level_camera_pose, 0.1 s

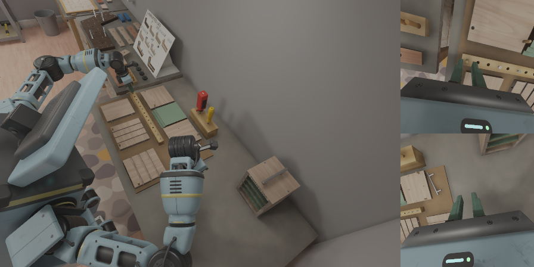R 75 702 377, 34 92 21, 53 0 -85, 20. L -324 866 959, 18 98 10, 52 0 -85, 20. Base. Camera 944, 9 79 60, 99 -11 0
R519675344534592521553500415020 L419716490518598510552500415020 B500500500

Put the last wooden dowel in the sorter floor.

R519675344534591521553500415020 L419717490518598511552500415020
